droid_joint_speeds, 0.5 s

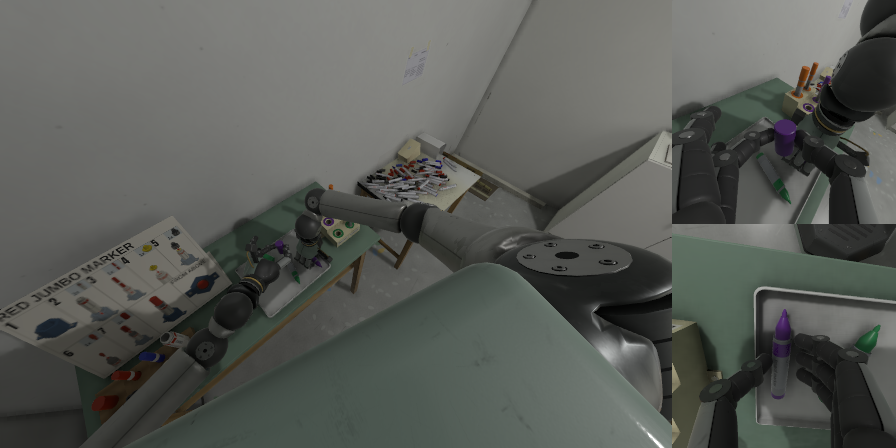R joints 43 23 -63 77 -75 -44 8, 512 -115 31, 9 2 -100, -46 89 -3, 26, tips 0 -22 145, 23 21 147, 0 21 147, -23 21 147. L joints 11 37 -60 118 10 -32 126, 495 -19 202, 71 -57 -41, -58 -81 11, 18, tips 0 19 145, 23 -77 145, 0 -16 146, -23 -77 145. Torso joints 890. Base. Camera 120 -31 805, 52 -25 -82, -43 -90 0

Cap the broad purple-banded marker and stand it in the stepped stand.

[-0.01, -0.01, -0.01, -0.03, 0.04, 0.00, -0.03, 0.79, 0.000, 0.000, 0.000, 0.000, 0.000, 0.000, 0.000, 0.000, 0.000, 0.000, 0.000, 0.000, 0.00, 0.00, 0.00, 0.00, 0.00, 0.00, 0.00, 0.98, 0.000, 0.000, 0.000, 0.000, 0.000, 0.000, 0.000, 0.000, 0.000, 0.000, 0.000, 0.000, 0.000, 0.000, 0.000, 0.000]
